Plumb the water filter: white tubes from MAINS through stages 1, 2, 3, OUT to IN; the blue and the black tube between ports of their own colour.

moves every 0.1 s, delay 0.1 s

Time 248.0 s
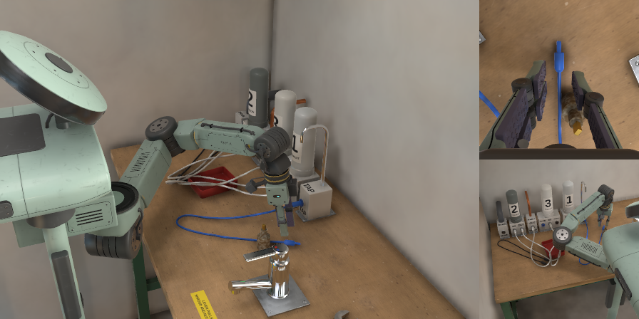C531 R530719539517599497482500402030e448682592

R500513500
R500518500500499500500
R501519500
R500518500
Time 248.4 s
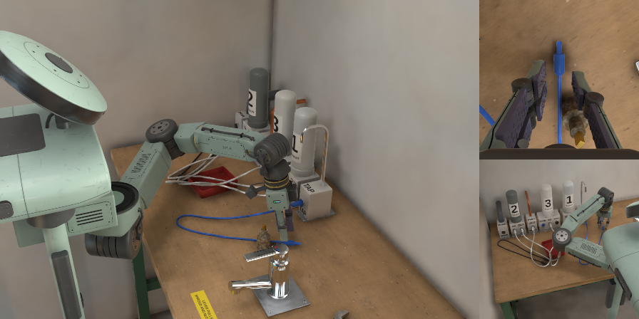C531 R530725539517599497483500401030e448684593

R500515500
R500510500e498502501
R500506500
hold
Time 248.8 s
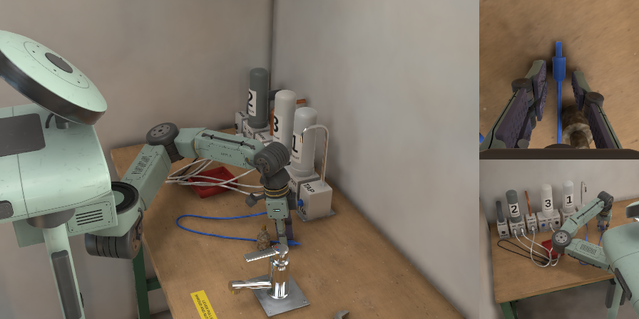C531 R530730539517598497483500401030e448687593

hold
R500502500500500500470
hold
hold
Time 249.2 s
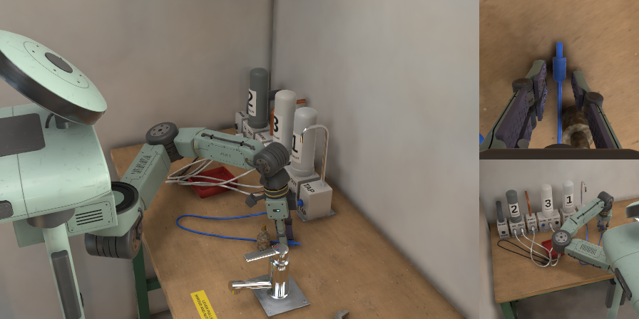C531 R530730540517598498483501401028e447687593

hold
hold
hold
hold
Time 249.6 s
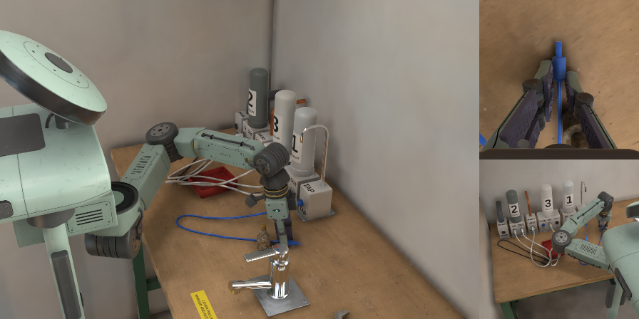C531 R530730540517598498483501401014e447687593

hold
hold
hold
hold
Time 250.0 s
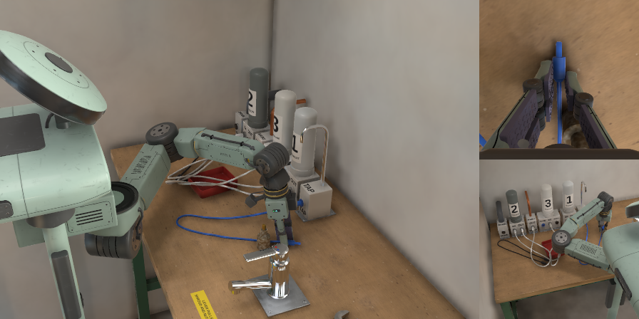C531 R530730540517598498483501401013e447687593

hold
R499491501
R499480505500499500500
R496469518502496497500
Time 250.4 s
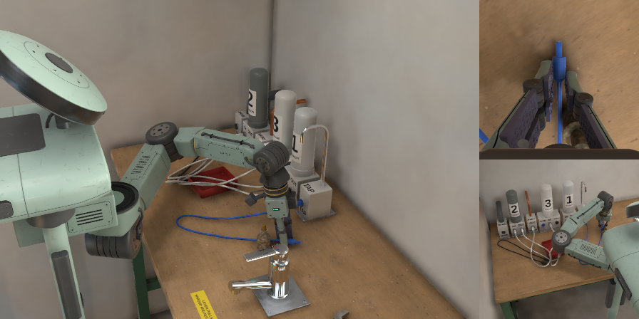C531 R530728540517598497483500401013e447687593

R493465531504493494500e472484503
R490470539507491490500e462487504
R488478541509491487500e458493503
R487486541511491486500e455499503
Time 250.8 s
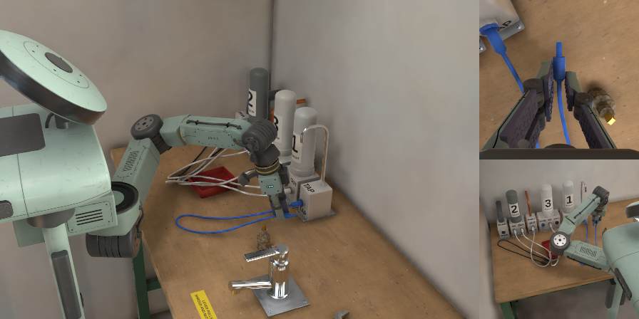C531 R527716552527596506493508401013e438681594

R486490542512491487500e456500501
R484494544513491489500
R482496547512491491500
R481497550508491495500
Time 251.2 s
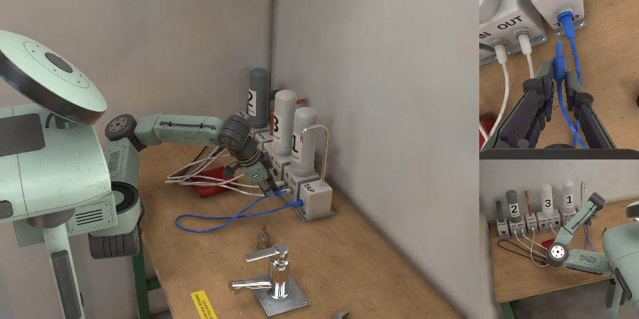C531 R520712573543586528511526404013e416683595

R480498554503491500500e469505496
R480500554496491506500e480500496
R481501551491492510500e491499498
R482502549486493511500e500501500
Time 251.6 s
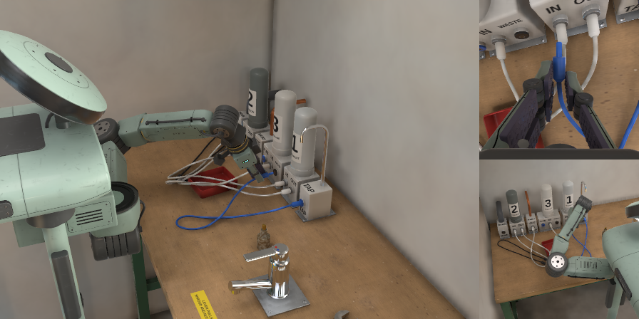C531 R512711595534589530521524405013e407684593

R483503547485493510500e504501501
R484506546484493509500e508502502
R485509546485492508500e512502503
R491513544489492505500e512503503
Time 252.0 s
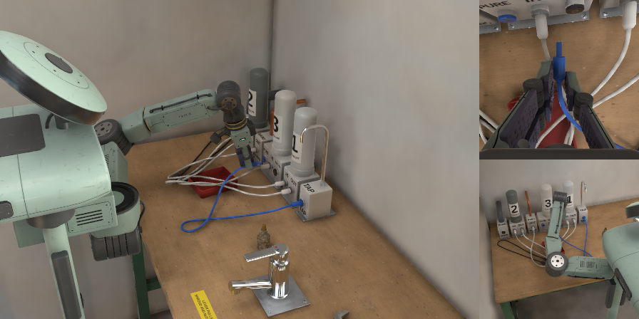C531 R506713612521597513527507404013e408685594

R498515540494491503500
R505514527
R509511514500497501500
R507505505
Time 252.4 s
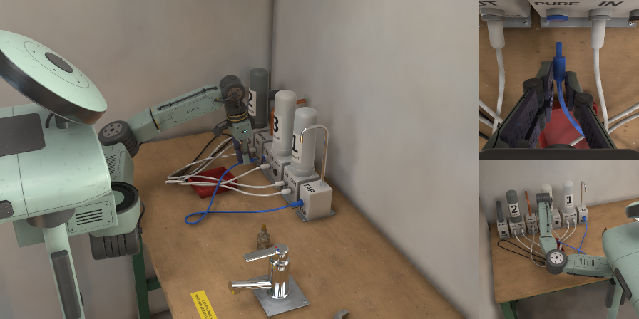C531 R505719626516599506536500407013e414687595

hold
hold
hold
R504501500500501499500
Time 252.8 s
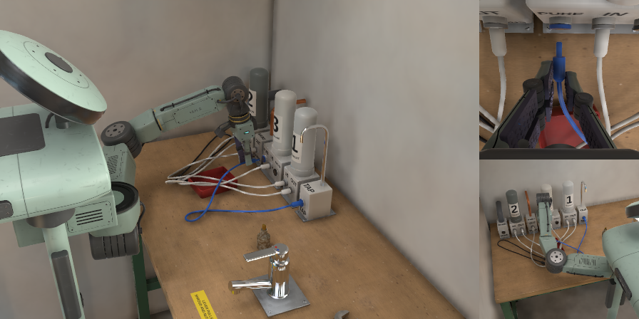C531 R507719627516599507537501407013e415687595

R507501501
R508501502
R508500503
R508500504
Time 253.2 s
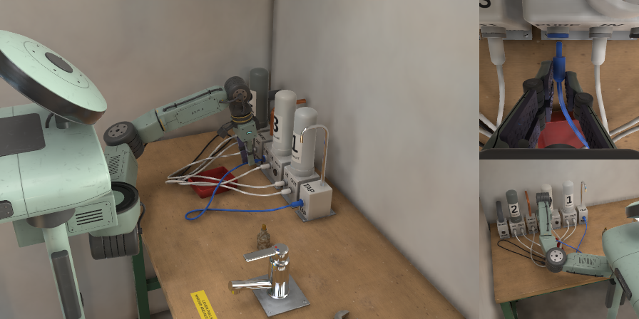C531 R509720627516598506536500407013e418688596

R509500504
R510500503500501499500
R511500503501501498500
R511501502501500497500
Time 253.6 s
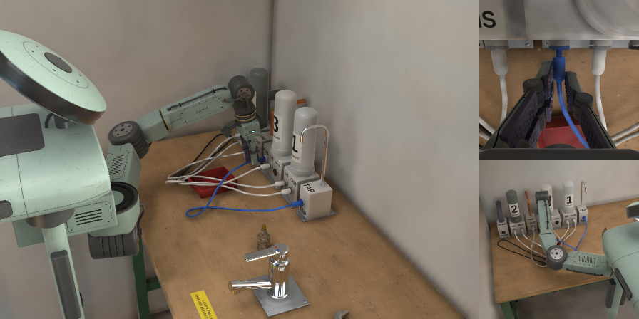C531 R512720629516598506535500406013e421688596

R512501502501500496500
R516501503
R518501504502501495500
hold
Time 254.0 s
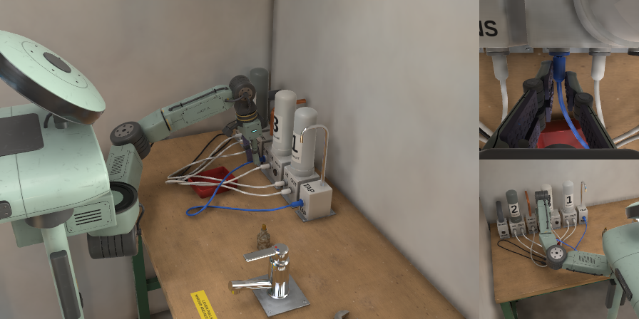C531 R513720629517598506536499407013e422688596

R513501502502501496500
R508500501501501498500e499497499
R503500500500500499500
R499500499500500500500
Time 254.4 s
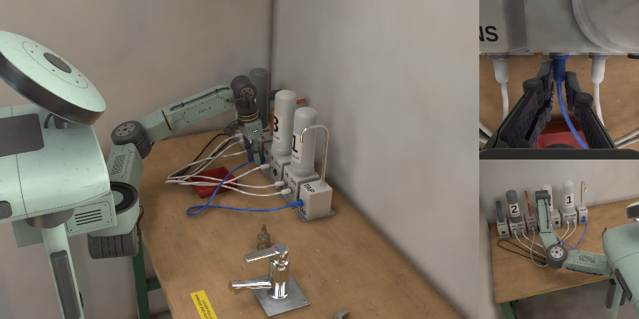C531 R514720629517598506536500407013e423687596

R497500498
R497500498499501501500
R497500498499501501500
hold
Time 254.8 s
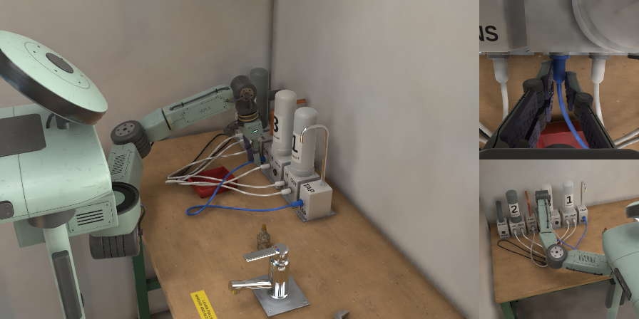C531 R514720629517598506536500407013e422687596

hold
R499499500500500500500
hold
R499499500
hold
R500500500
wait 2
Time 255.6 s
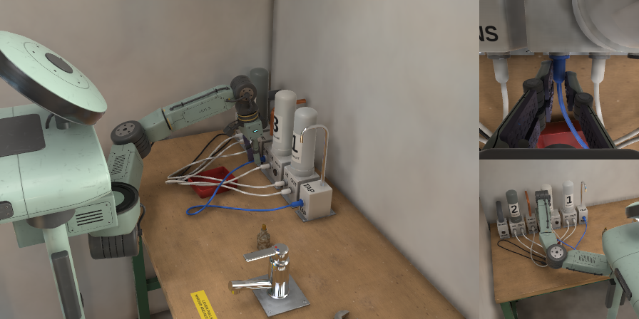C531 R513720629517598507536500407013e422687596

hold
R500500500500500500517
hold
hold
hold
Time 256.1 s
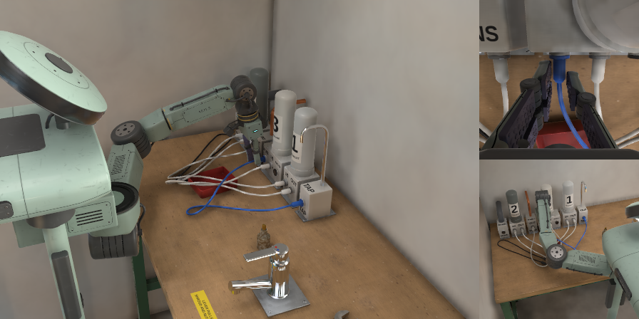C531 R513720629517598507536500407021e422687596

hold
hold
hold
R496495498
R491487496500501501500
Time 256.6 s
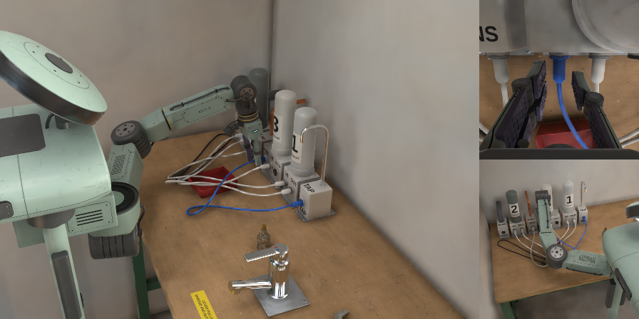C531 R513719629517598506536500407030e422687596

R488483494503505500500
R490485494508509499500
R492489495513512498500
R494493495515511497500
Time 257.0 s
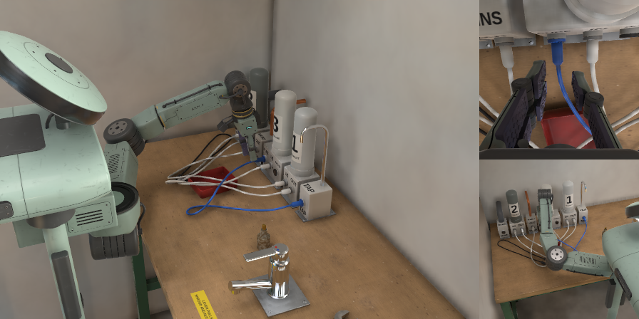C531 R509714627518598512528507404030e418685595

R494495495516510496500e475498496
R494496495516510497500e475498495
R494496496515510498500
R495497496515510498500
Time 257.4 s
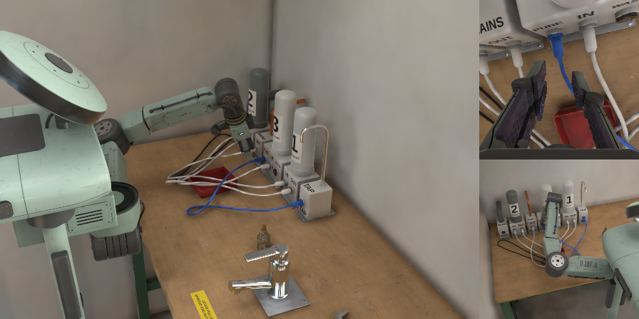C531 R507711625526591533512531406030e405685593

R494497496515510499500
R493498495515511501500
R492497494513512504500
R492497494510514506500e486494494
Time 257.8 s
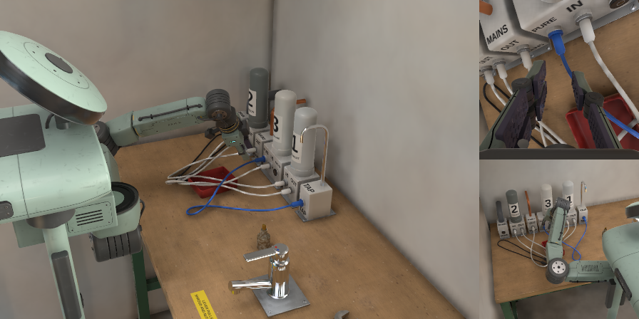C531 R504710623532583546500548412030e399686592

R491496495508515508500
R490496495506515510500
R490495494506515510500
R490495494505515510500
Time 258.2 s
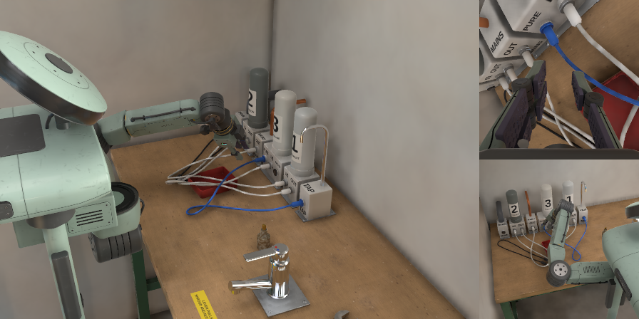C531 R500709621532582548476556421030e394683589

R489495494505515510500
R489495494505515510500
R490495494504514510500e491490494
R489495494504513509500e492491494
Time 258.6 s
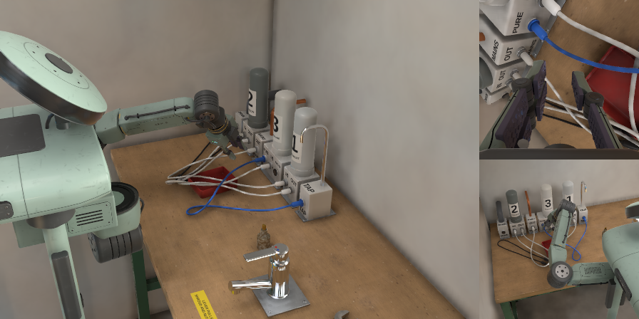C531 R496707618531582548452557433030e391681587

R490495494504510507500
R491496494503506504500
R494497496502503502500
hold
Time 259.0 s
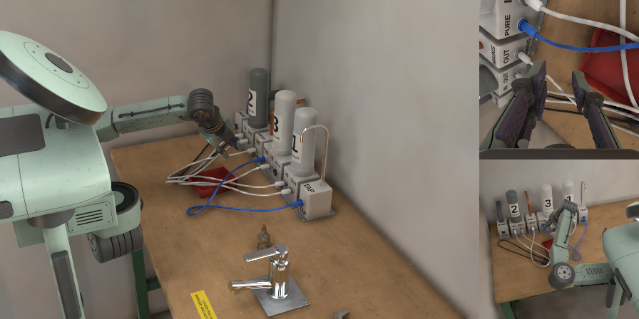C531 R492705616530583548440555442030e387679585

hold
hold
B499502500
B498506500
B496513499
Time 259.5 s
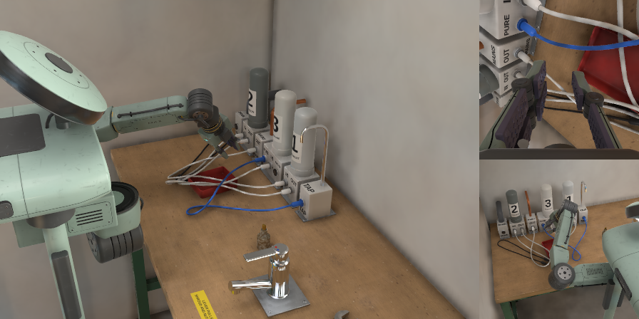C531 R492704616530582548439555443030e386679585

B495520499
B493526499
B491532499
B489536499
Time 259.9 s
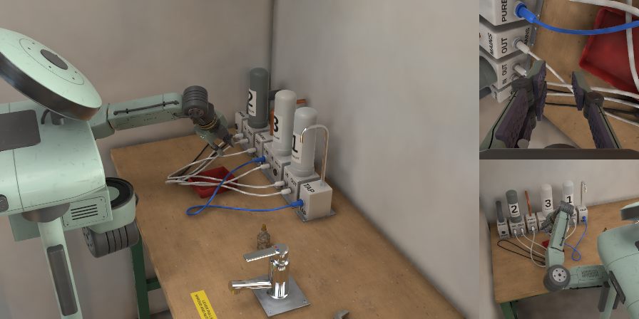C531 R487704621530582548439555443030e382679591

B489539498
B488542498
B488543498
B488544499
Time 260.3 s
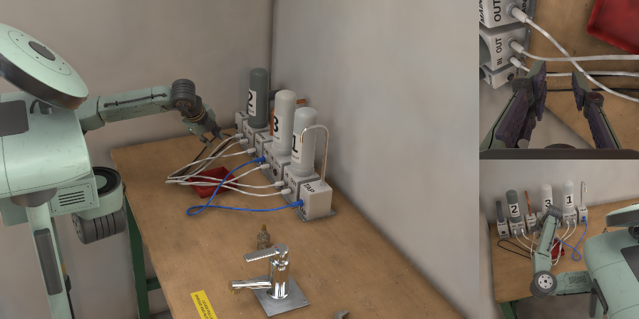C531 R478704634530582548439555443030e373679604

B488542499
B489539498
B489537498
B491534499
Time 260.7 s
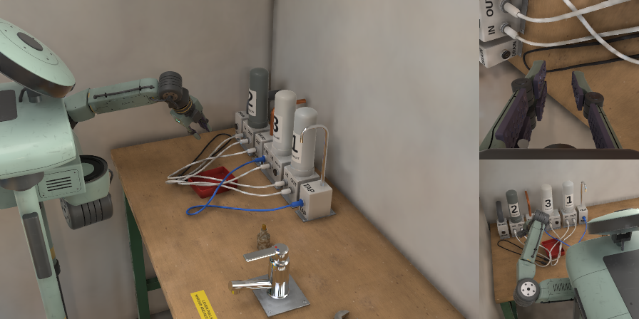C531 R468704648530582548439555444030e362679618

B492528499
B494522499
B495516499
B497510500
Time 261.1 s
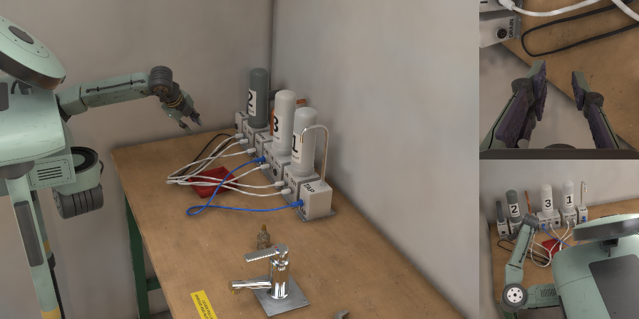C531 R461705658530582548438555444030e355679628

hold
hold
hold
hold
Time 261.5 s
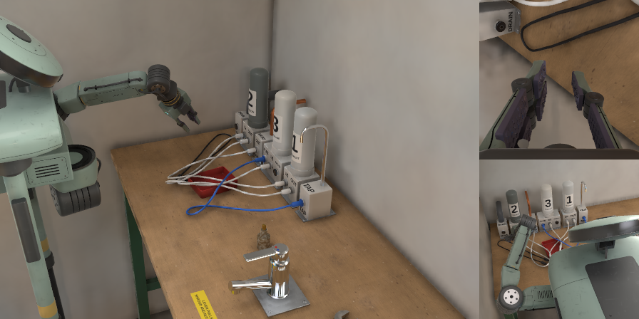C531 R459704660530582548438555444030e353679631

hold
R502502500500502502500
R504505500500505504500
R505507501502510506500
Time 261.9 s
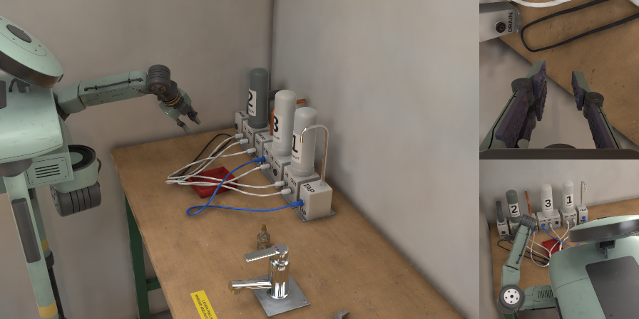C531 R460705660530583547436554445030e354678631

R505507501506513506500
R505507500507515507500
R505507500506516508500
R505506500506516508500e501498500
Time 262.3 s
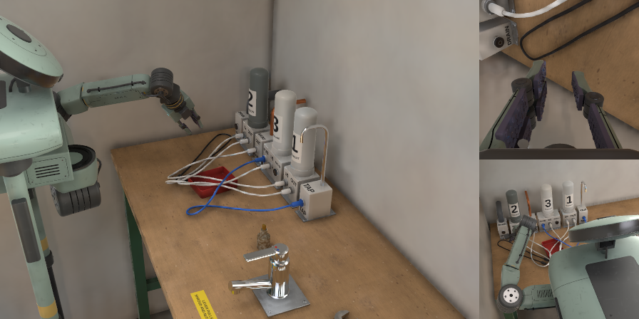C531 R462708660531582548423551462030e355680632

R504505501506516508500
R503505500506516509500
R504506500505516509500
R504505501503515509500
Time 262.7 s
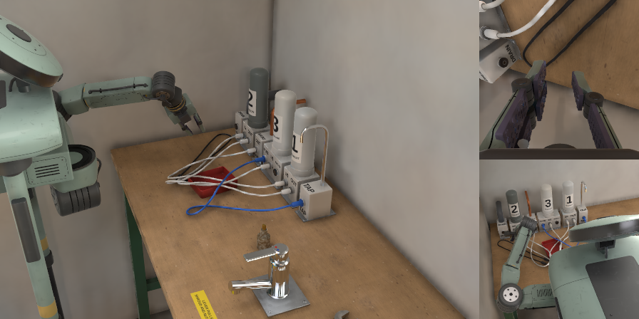C531 R463710660532582547412544482030e355679632

R504504501500514510500
R503504501496513512500
R503503502492511512500
R503503503489510512500e521492505
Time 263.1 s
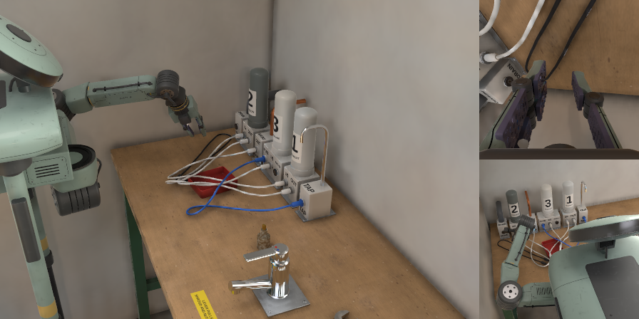C531 R465712660527588540404528503030e361678634

R503502502488509512500
R503502502488508511500
R503502502487508511500
R502503502486508510500
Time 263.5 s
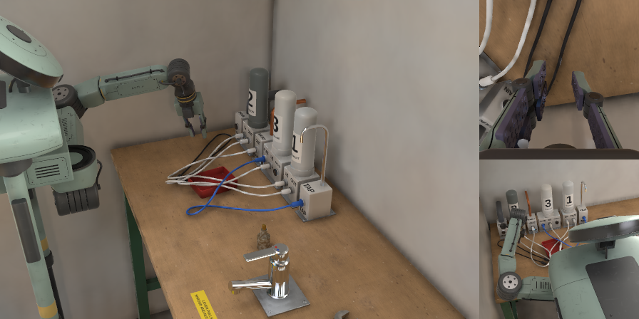C531 R466713661516596521402514512030e371676636

R502503502486508510500
R502503502486508509500
R503504502487509509500e529499504
R503505502488510508500e525495501
